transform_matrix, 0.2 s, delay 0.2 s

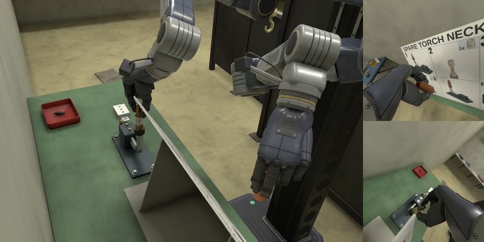R 509 -66 185, 0 0 -100, 31 -95 0, 9, tips 16 30 124, 15 61 125, 7 45 63, -10 43 56, -22 41 51. L 402 269 206, 0 0 -100, -77 -64 0, 17, tips 16 -30 124, 24 -61 126, 6 -61 125, -10 -43 56, -22 -42 51. Base. Camera 720 545 607, -39 -72 -58, -89 45 4
right matrix: 0.952 0.306 -0.003 0.509 0.306 -0.952 -0.004 -0.066 -0.004 0.003 -1.000 0.185; gripper: 0.009; thumb: 0.016 0.030 0.124; index: 0.015 0.061 0.125; middle: 0.007 0.045 0.063; ring: -0.010 0.043 0.056; little: -0.022 0.041 0.051
left matrix: 0.637 -0.771 0.001 0.402 -0.771 -0.637 -0.003 0.269 0.003 0.001 -1.000 0.206; gripper: 0.017; thumb: 0.016 -0.030 0.124; index: 0.024 -0.061 0.126; middle: 0.006 -0.061 0.125; ring: -0.010 -0.043 0.056; little: -0.022 -0.042 0.051
base: 0.000 0.000 0.000

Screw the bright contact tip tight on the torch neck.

right matrix: 0.368 0.930 -0.003 0.510 0.930 -0.368 -0.001 -0.068 -0.002 -0.003 -1.000 0.185; gripper: 0.012; thumb: 0.015 0.027 0.124; index: 0.015 0.067 0.125; middle: 0.006 0.044 0.072; ring: -0.010 0.040 0.065; little: -0.021 0.039 0.058
left matrix: 0.637 -0.771 0.002 0.402 -0.771 -0.637 -0.002 0.269 0.002 0.000 -1.000 0.207; gripper: 0.002; thumb: 0.017 -0.045 0.120; index: 0.022 -0.052 0.123; middle: 0.006 -0.054 0.123; ring: -0.010 -0.044 0.056
